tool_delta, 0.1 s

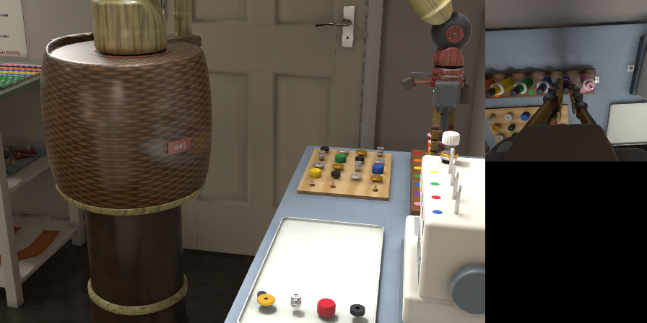R 437 492 1389, 1 100 -2, -24 -1 -97, 14. Base. Camera 608, 0 34 94, 100 1 0

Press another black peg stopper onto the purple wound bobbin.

R499500499500500500511 B500500500
